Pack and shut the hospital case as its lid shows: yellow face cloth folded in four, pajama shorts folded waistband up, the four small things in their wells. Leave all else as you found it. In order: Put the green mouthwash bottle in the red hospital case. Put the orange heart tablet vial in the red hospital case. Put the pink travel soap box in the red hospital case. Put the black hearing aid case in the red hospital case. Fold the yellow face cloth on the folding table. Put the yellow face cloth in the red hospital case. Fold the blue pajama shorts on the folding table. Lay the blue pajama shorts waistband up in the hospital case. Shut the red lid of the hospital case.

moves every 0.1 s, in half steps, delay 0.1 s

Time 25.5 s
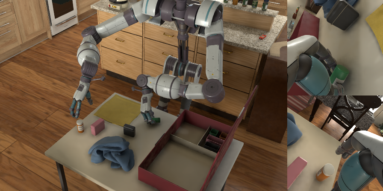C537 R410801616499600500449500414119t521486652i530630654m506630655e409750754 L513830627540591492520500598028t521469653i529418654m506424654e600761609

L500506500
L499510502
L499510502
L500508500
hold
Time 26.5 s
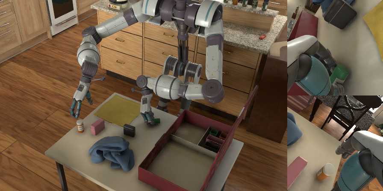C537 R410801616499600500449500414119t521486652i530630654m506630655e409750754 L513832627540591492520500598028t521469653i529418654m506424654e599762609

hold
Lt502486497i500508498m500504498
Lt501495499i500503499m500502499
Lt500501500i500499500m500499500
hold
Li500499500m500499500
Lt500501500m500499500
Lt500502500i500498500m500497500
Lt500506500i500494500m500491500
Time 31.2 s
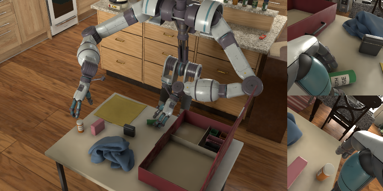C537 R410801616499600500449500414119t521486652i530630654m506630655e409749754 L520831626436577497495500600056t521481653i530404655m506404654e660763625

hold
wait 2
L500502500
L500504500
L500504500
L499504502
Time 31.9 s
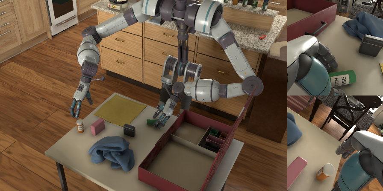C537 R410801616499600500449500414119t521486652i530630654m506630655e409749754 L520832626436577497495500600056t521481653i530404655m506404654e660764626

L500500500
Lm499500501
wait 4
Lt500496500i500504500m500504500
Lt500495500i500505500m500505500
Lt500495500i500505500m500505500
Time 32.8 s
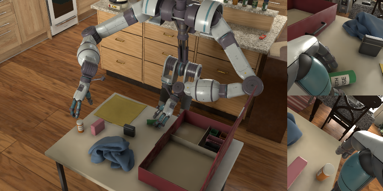C537 R410801616499600500449500414119t521486652i530630654m506630655e409749754 L520831626436577497495500600052t521479653i530406655m506406655e660764626

Lt500496500i500505500m500505500
Lt500496500i500505500m500505500
Lt500496500i500505500m500505500
Lt500496500i500505500m500505500
Lt500496500i500505500m500505500
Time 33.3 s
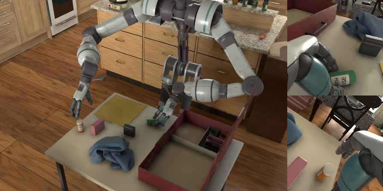C537 R410801616499600500449500414119t521486652i530630654m506630655e409749754 L520832626436577497495500600038t521472653i530414655m506413654e660764626

Lt500496500i500505500m500505500
Lt500495500i500505500m500505500
Lt500495500i500505500m500505500
Lt500499500i500501500m500501500
Lt500493498i500504498m500501499
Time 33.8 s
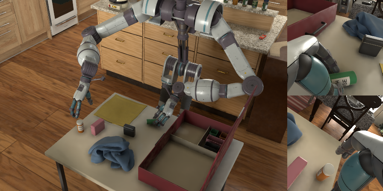C537 R410801616499600500449500414119t521486652i530630654m506630655e409749754 L520832626436577497495500600028t521469654i530421655m506419655e660764626

Lt501486496i500508497m500503498
Lt501483495i500510497m500505498
Lt501487497i500508498m500504499
Lt501490498i500507498
hold
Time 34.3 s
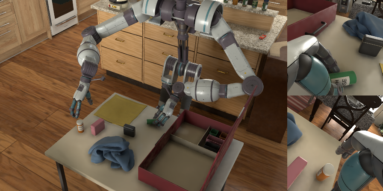C537 R410801616499600500449500414119t521486652i530630654m506630655e409749754 L520832626436577497495500600026t521466653i530421654m506419654e660764626

hold
hold
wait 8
L498494499500502494500
L498488499500506489500
L494480498500512483500
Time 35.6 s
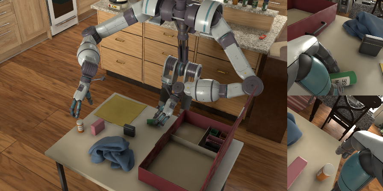C537 R410801616499600500449500414119t521486652i530630654m506630655e409749754 L520831626438578497496500600026t521467653i530421654m506419654e660763625

L494478498500514477500
L492478497496518475500
L492484499495520477500t501487497i499508498m500505498
L492490497493520478500t502485497i499509498
L492490497493520478500t502485496e473478473
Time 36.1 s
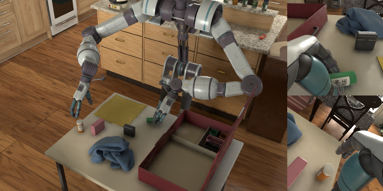C537 R410801616499600500449500414119t521486652i530630654m506630655e409749754 L519827626454589503510502599026t521467653i530421654m506419654e655758618

L492492497493520478500i500510497e472476473
L491490497493520478500
L492492499493520478500
L492490499493520478500
L492490499493520478500
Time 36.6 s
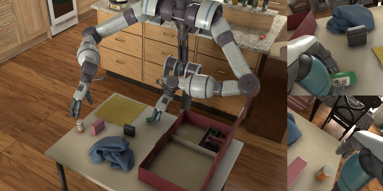C537 R410801616499600500449500414119t521486652i530630654m506630655e409749754 L517825625472596503528505596026t522466653i530421654m506419654e648753612

L490492498493520478500
L490492498493520478500
L490492498493522478500e462478476
L492492497493522478500
L491492497493520478500
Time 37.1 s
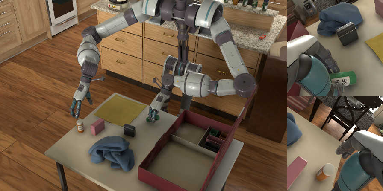C537 R410801616499600500449500414119t521486652i530630654m506630655e409750754 L516823625492600500547504588026t522466653i530421654m506419654e639748607

L490494498493520478500
L492496499493520478500
L494496500488520481500
L495496502483518483500
L495498502481518487500e467490490
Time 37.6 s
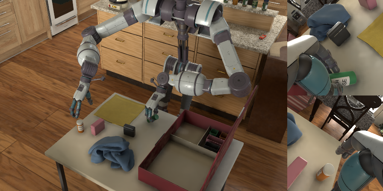C537 R410801616499600500449500414119t521486652i530630654m506630655e409749754 L515822624509599491562502579026t522466653i530421654m506419654e630745603

L495500502481520487500
L496498501481520487500
L497502503481520487500
L497500501479520486500
L497500501479520486500
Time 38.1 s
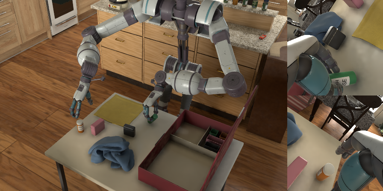C537 R410801616500600500449500414119t521486652i530630654m506630655e409749754 L514822624517594472575506566026t522466653i530421654m506419654e623744601

L497500503481520487500t500485496e469492491
L497502503481518487500
L497502501481518487500
L496500499481520487500
L498502499481520487500
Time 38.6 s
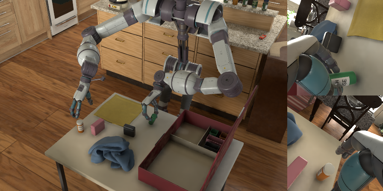C537 R410801616499600500449499414119t521486652i530630654m506630655e409750754 L514822623521585453586507551026t521466653i530421654m506419654e616742599

L499504502479520486500e474488497
L497502501479520488500
L497502501481520489500
L499506502481518487500
L500504500481518487500
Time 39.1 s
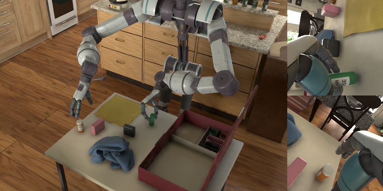C537 R410802616500600500449500414119t521486652i530630654m506630655e409749754 L513822623520573435594504534026t521466653i530421654m506419654e610740599

L498500499485516488500e477488494
L500502500490512492500
L500502500495506496500
hold
hold
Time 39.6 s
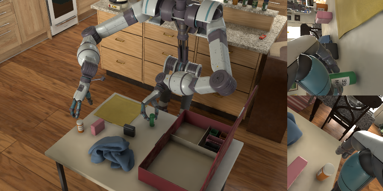C537 R410801616499600500449500414119t521486652i530630654m506630655e409749754 L513822622518564426597500524026t521466653i530421654m506419654e607738598

hold
hold
L500502500
L500506500
L500508500
L499508502
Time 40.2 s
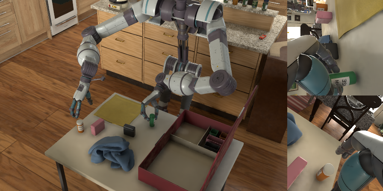C537 R410801616499600500449500414119t521486652i530630654m506630655e409749754 L513823622518565426597500524026t521466653i530421654m506419654e607739598

L499506502
L499508502
L500508500
L500508500
L500506500
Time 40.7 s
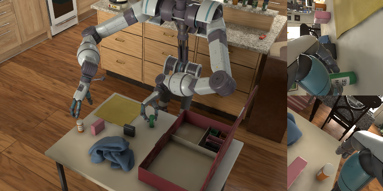C537 R410801616499600500449500414119t521486652i530630654m506630655e409749754 L513825622518565426597500524026t521466653i530421654m506419654e607740599

L500500500
Lt503485497m501506498
hold
hold
hold
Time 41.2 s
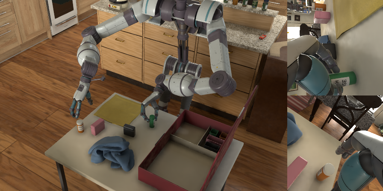C537 R410801616499600500449500414119t521486652i530630654m506630655e409749754 L513825622518565426597500524026t521467653i530422654m506419654e607740599

hold
Lt501489497i500507498m500504498
Lt500496499i500502499m500501499
Lt500501500i500499500m500499500
L502500501
Li500499500m500499500
Lt500501500i500499500m500499500
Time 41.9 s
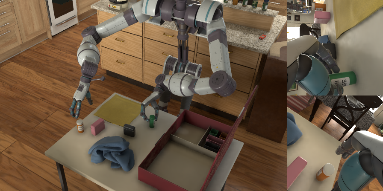C537 R410801616499600500449500414119t521486652i530630654m506630655e409749754 L513825622518565426597500524029t521469653i530420654m506418654e607740599

Lt500503500i500497500m500497500
Lt500507500i500491500m500494500
Lt501509500i500489500m500491500
Lt501510500i500488500m500489500
Lt500508500i500491500m500491500
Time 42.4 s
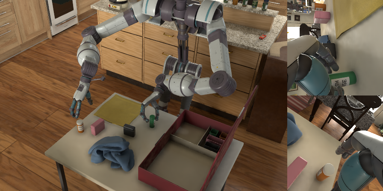C537 R410801616499600500449500414119t521486652i530630654m506630655e409749754 L513825622518565426597500524047t521477653i530410654m506409654e607740599

Lt500504500i500494500
hold
hold
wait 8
Le509512505
Le527534514
